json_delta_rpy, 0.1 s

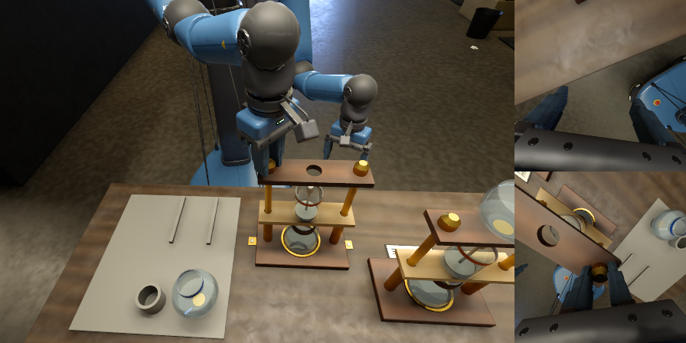R 693 42 293, 0 0 -100, 57 -82 0, 25. L 521 300 79, 9 0 -100, -71 -70 -6, 94. Base. Camera 1035 -22 648, -67 9 -74, 15 99 -2

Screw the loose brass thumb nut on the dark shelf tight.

{"right": {"grip": 0.43}}
